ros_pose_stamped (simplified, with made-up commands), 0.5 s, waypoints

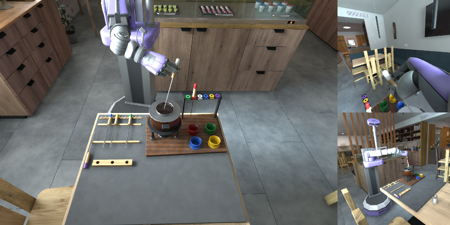R 565 429 408, -41 65 -64, 69 68 25, 9, tips 16 35 122, 23 59 122, 6 58 123, -8 29 71, -16 29 62. Base. Camera 1221 511 841, -68 -11 -72, -18 98 3
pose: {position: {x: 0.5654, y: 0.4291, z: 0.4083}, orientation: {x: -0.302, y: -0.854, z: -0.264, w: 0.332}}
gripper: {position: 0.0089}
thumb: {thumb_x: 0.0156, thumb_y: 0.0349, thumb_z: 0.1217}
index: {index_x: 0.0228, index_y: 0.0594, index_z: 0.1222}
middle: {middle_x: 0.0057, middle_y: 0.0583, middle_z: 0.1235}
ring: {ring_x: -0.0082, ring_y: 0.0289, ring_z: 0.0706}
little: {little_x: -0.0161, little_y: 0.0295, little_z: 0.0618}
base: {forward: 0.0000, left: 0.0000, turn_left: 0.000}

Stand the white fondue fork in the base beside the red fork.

pose: {position: {x: 0.4687, y: 0.5492, z: 0.3964}, orientation: {x: -0.405, y: -0.717, z: -0.327, w: 0.463}}
gripper: {position: 0.0000}
thumb: {thumb_x: 0.0164, thumb_y: 0.0528, thumb_z: 0.1147}
index: {index_x: 0.0224, index_y: 0.0553, index_z: 0.1206}
middle: {middle_x: 0.0054, middle_y: 0.0490, middle_z: 0.1194}
ring: {ring_x: -0.0084, ring_y: 0.0287, ring_z: 0.0683}
little: {little_x: -0.0155, little_y: 0.0297, little_z: 0.0636}
